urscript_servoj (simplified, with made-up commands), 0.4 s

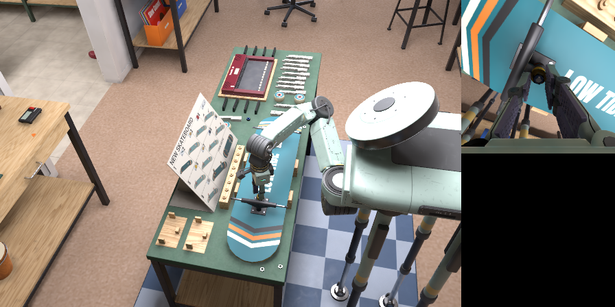R joints 76 105 -58 134 -57 100 39, 509 -16 130, 1 0 -100, 46 -89 0, 23. Torso joints 600. Base. Camera 310 915 1346, 21 -66 -72, -97 -24 -7
servoj([1.3217, 1.8294, -1.0089, 2.3471, -0.9905, 1.7534, 0.6829])
rq_move(207)
set_torso([0.600])
set_base([0.000, 0.000, 0.0000])

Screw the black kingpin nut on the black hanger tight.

servoj([1.3166, 1.8195, -1.0145, 2.3512, -0.9984, 1.7611, -0.1901])
